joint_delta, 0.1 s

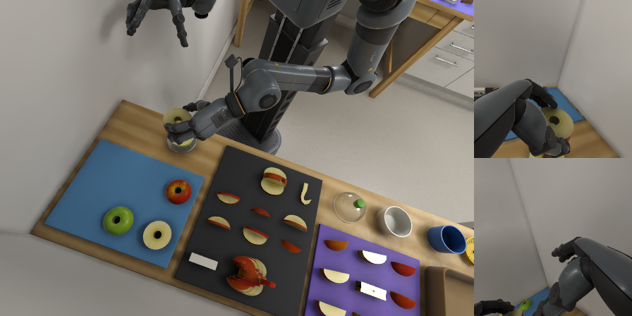R joints -35 32 -30 136 -77 -12 141, 398 -64 251, 56 74 -37, 81 -40 44, 96, tips 17 -13 122, 29 106 123, 6 107 125, -18 107 121. L joints -25 16 -28 132 -7 -40 71, 468 102 150, 40 -68 -62, -89 -44 -10, 62, tips 17 -5 124, 26 -79 124, 6 -88 124, -13 -42 57. Torso joints 757. Base. Camera 606 386 660, -34 -21 -92, -77 63 15

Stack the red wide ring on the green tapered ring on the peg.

R500500500499500500500500 L486504492502486512508485t500491500i500500500m500508499r500500500 B500500500
